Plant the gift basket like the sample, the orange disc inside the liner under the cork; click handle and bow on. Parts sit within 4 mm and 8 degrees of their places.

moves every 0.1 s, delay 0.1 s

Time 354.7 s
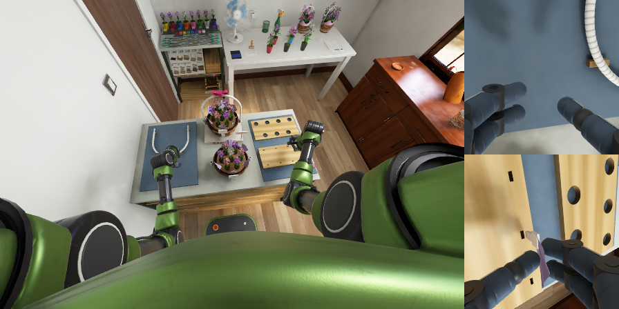C564 R600710377495584554494446584001t500490645i512508646m488509647e571654280 L426718346496599514501486599028t500523646i512478647m488478647e452659238

R453479508500523503500
R448482508500523503500
R445484508499522503500
R444486507499522503500
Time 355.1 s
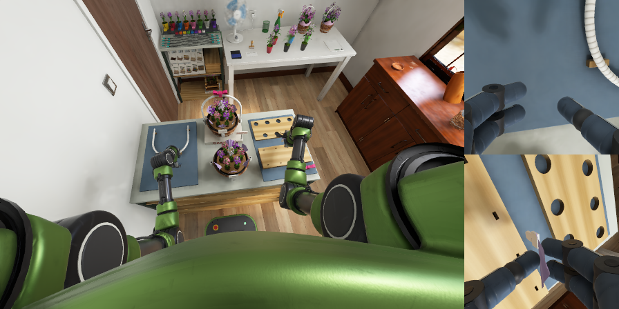C564 R584703379507584553518447583001t500490645i512508646m488509647e566655280 L426718346496599514501486599028t500523646i512478647m488478647e452659238

R444486508499522503500
R443486508500522503500
R443486507500522503500
R441487506500523503500
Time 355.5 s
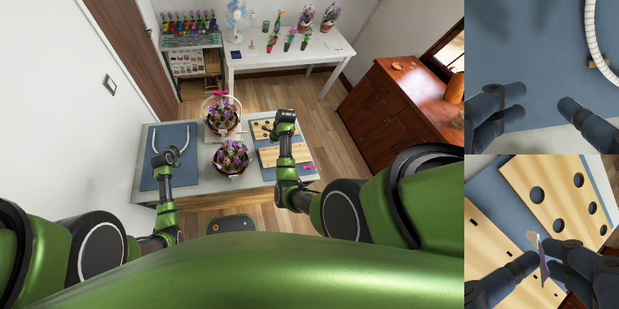C564 R565698382518585549540448576001t500490645i512508646m488509647e561654283 L426718346496599514501486599028t500523646i512478647m488478647e453659238

R440486506499523503500
R439485506499523504500
R438485506499524504500
R436485505500524504500
